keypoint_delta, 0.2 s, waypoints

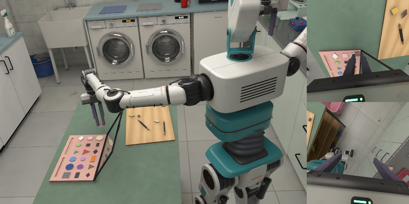R 505 571 1421, 0 100 0, 93 0 37, 128. L -348 883 1175, 9 95 -31, 99 -6 10, 19. Base. Camera 963, -5 55 83, 100 8 0

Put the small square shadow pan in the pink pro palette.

R500500500 L444529428473503499511501509 B500500500
